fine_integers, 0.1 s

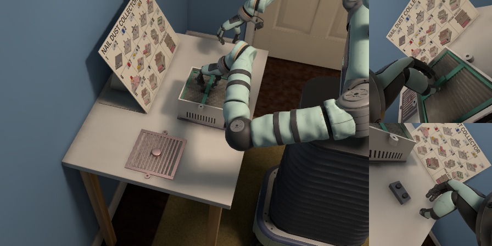R 495 -279 97, 0 0 -100, 96 29 0, 30, tips 13 18 104, 20 60 105, 5 60 105. L 510 -3 126, 4 -1 -100, -100 -1 -4, 26, tips 12 -20 105, 20 -59 106, 6 -59 106. Base. Camera 324 983 1166, 16 -60 -78, -96 -27 1
49476,-27922,9713,-18692,-25206,-29,2955,1292,1791,10412,2022,6006,10496,496,6005,10514,51040,-328,12562,-22131,21962,-599,2648,1222,-1977,10461,2025,-5861,10556,560,-5910,10561,0,0,0

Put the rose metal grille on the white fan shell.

49484,-27926,9712,-18695,-25210,-24,2980,1286,1790,10408,2020,6012,10494,493,6012,10511,51068,-300,12712,-22136,21955,-592,2888,1222,-1777,10461,2025,-6061,10556,560,-6110,10560,14,1,0
